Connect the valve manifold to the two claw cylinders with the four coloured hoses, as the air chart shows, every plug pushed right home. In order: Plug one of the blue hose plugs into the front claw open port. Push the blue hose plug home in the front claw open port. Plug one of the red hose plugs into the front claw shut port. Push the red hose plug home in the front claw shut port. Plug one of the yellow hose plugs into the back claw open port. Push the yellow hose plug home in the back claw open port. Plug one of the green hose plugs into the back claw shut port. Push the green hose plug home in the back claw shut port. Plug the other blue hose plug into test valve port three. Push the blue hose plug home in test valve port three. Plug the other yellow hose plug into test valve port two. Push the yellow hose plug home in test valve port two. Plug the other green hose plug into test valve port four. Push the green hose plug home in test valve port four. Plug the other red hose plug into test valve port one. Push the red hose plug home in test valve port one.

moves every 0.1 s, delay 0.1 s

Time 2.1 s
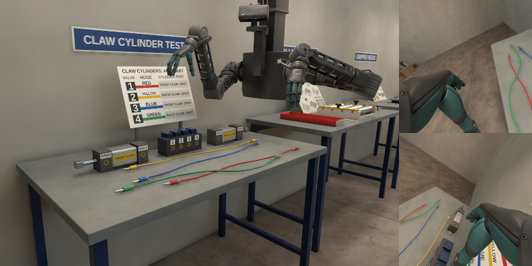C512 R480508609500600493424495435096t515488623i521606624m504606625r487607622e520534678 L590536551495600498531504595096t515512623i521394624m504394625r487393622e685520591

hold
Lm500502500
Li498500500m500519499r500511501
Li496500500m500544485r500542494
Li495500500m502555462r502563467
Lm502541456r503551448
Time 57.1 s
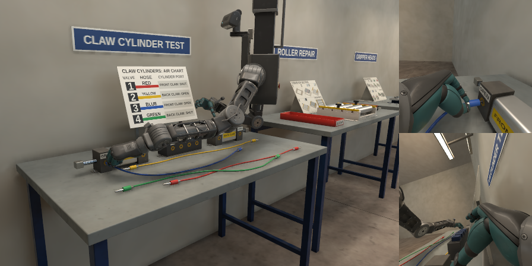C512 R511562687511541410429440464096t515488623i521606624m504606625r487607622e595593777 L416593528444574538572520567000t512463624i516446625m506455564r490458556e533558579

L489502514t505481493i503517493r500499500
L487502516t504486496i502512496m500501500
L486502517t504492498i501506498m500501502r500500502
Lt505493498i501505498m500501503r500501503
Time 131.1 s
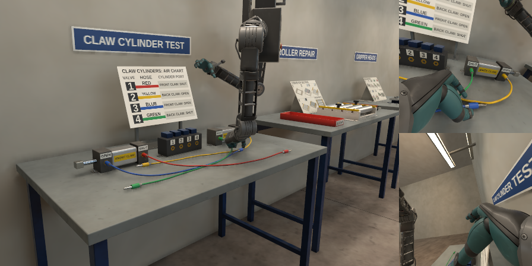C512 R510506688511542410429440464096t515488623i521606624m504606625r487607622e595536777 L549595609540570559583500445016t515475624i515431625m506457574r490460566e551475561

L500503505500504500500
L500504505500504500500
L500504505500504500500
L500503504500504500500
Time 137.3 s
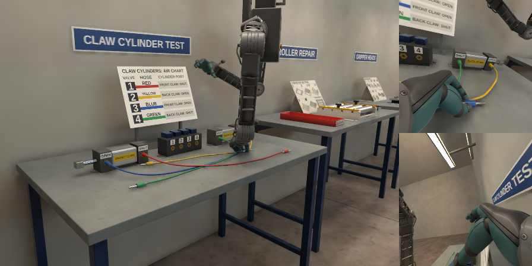C512 R510506688511542410429440464096t515488623i521606624m504606625r487607622e595536777 L557601610550570550571500430000t515464624i516442626m507456568r490460560e552481563

Lt500510500i499490499r500500505
L500500500501500500500t500511500i499489500m500500502r500500504
Lm500500502r500500503
Lt500503500i500498500
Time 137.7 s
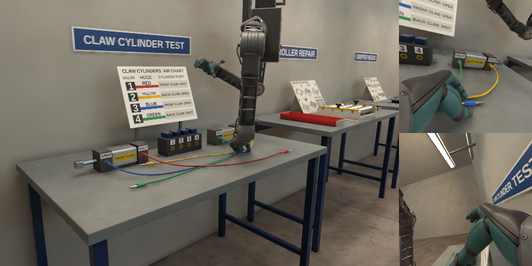C512 R510506688511542410429440464096t515488623i521606624m504606625r487607622e595536777 L557600610550570551571500430017t515475624i515431625m507456573r490460566e552481563

Lm500500502
L500497501t500499500i500501500
L499490500
L496487496
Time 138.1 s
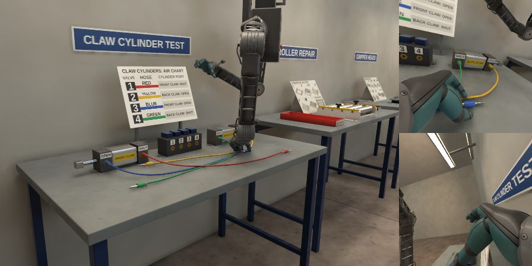C512 R510506688511542410429440464096t515488623i521606624m504606625r487607622e595536777 L557599610550570551571500430017t515475624i515431625m507456574r490460567e552479562

L492489490r500500499
L490493488
L490497489
L494500493
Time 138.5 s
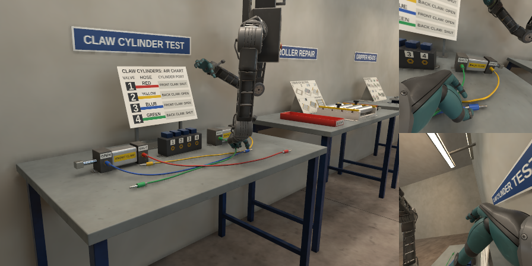C512 R510506688511542410429440464096t515488623i521606624m504606625r487607622e595536777 L553595605550570551571500430017t515475624i515432625m507456574r490460566e550476562

L497500497
hold
L500500500
hold
hold
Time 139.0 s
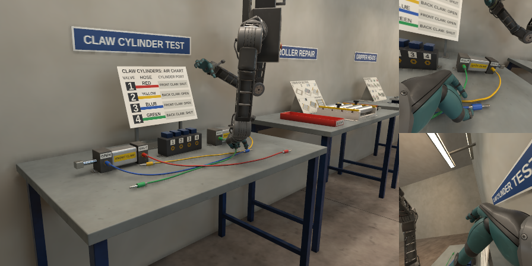C512 R510506688511542410429440464096t515488623i521606624m504606625r487607622e595536777 L552595604550570551571500430017t515475624i515432625m507456574r490460566e550476562

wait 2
L501501502500501499500
L503502504500502500500
L503502505500502500500
L504502504500502500500
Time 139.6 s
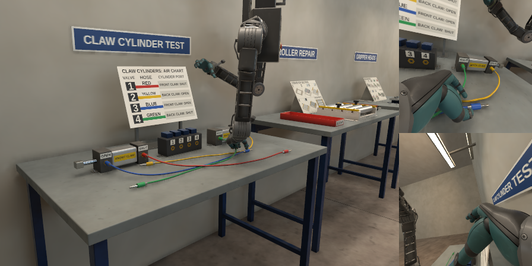C512 R510506688511542410429440464096t515488623i521606624m504606625r487607622e595536777 L553596606551570550570500428017t515475624i515432625m507456574r490460566e550476562

L503503503500502500500
L503503504500502500500
L503502504500502500500
L503502504500502500500
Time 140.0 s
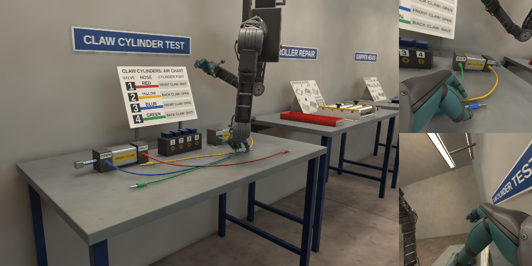C512 R510506688511542410429440464096t515488623i521606624m504606625r487607622e595536777 L555597607553570549568500426017t515475624i515432625m507456574r490460566e550478562

L504502504500502500500
L504503504
L503504503
L503504503
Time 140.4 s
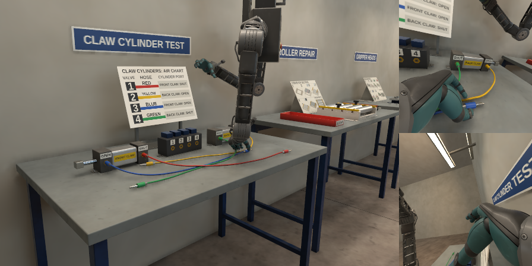C512 R510506688511542410429440464096t515488623i521606624m504606625r487607622e595536777 L556598609554570548566500425017t515475624i515432625m507456574r490460566e550478562

L503503503
L502504502
L501505500
L500505500
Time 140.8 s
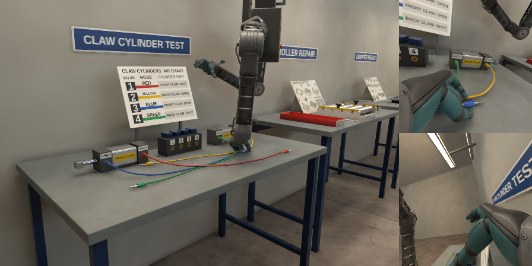C512 R510506688511542410429440464096t515488623i521606624m504606625r487607622e595536777 L557600610554570548566500425017t515475624i515432625m507456574r490460566e551480563

L500504500
L500505500
L500500500
hold
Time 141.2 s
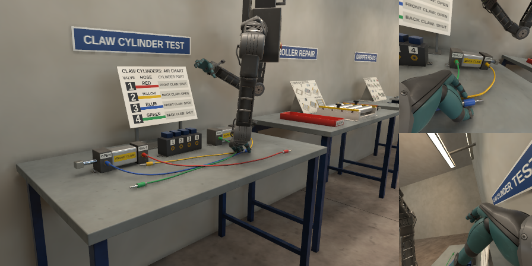C512 R510506688511542410429440464096t515488623i521606624m504606625r487607622e595536777 L557601610553570548566500425016t515475624i516432625m507456574r490460566e552481563

hold
hold
hold
hold
L501499498
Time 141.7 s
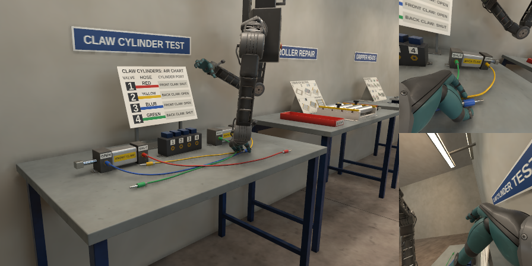C512 R510506688511542410429440464096t515488623i521606624m504606625r487607622e595536777 L557601610554570548566500425016t515475624i515432625m507456574r490460566e552481563

L503499497i499500501
L506500494r501499500
L508500491
L509500490i500501499
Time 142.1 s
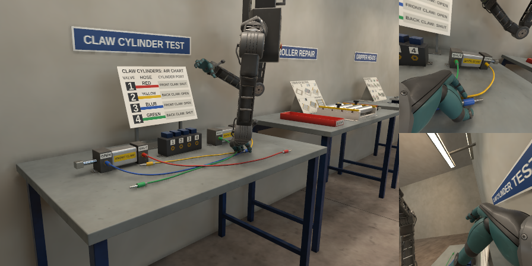C512 R510506688511542410429440464096t515488623i521606624m504606625r487607622e595536777 L558600609553570548566500425017t515475624i515431626m507456574r490460566e552481563

L509501490i500502499
L506501495r499501500
Li500502499
hold
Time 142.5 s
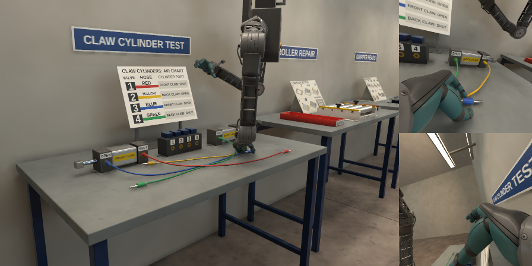C512 R510506688511542410429440464096t515488623i521606624m504606625r487607622e595536777 L561600605554570548566500425017t515475624i515430626m507456574r491459566e553481563

hold
Li500502500
hold
L500500499500501500500
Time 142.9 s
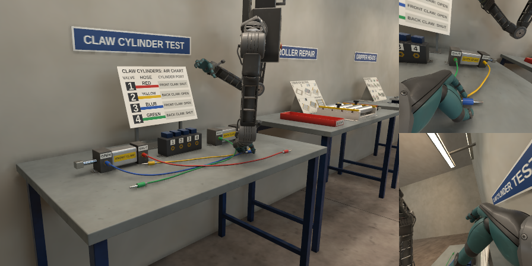C512 R510506688511542410429440464096t515488623i521606624m504606625r487607622e595536777 L561600605554570548566500425017t515475624i515431625m507456574r490460566e553481563

L499501499500505500500
L498501500499509500500
L498502500499511500500
L499502500499511500500
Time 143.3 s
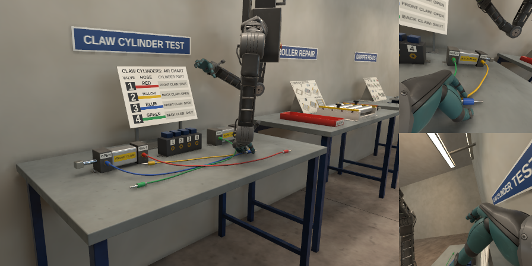C512 R510506688511542410429440464096t515488623i521606624m504606625r487607622e595536777 L561600605558570542559500420016t515475624i515432625m507456574r490460566e551481563

L501500500500498500500
hold
L502500499
hold
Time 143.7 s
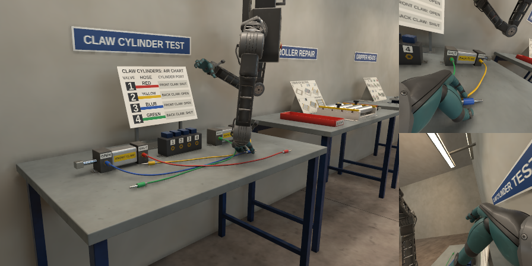C512 R510506688511542410429440464096t515488623i521606624m504606625r487607622e595536777 L561600605558570542559500419016t515475624i515432625m507456574r490460566e551481563

hold
hold
Li499500500
L500500500500501500500t500496500i500505500
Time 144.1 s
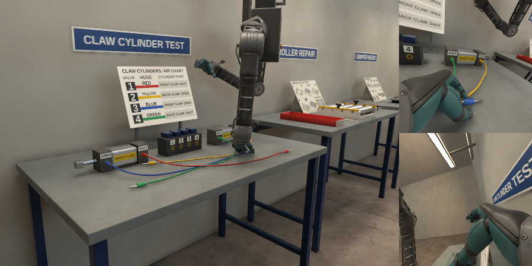C512 R510506688511542410429440464096t515488623i521606624m504606625r487607622e595536777 L561600605558570542559500419016t515475624i515432625m507456574r490460566e551481563

L500501500500505500500i500504500
L499501500499508500500t500496500i500505500
Lt500496500i500506500
L501501499500502499500i500506500
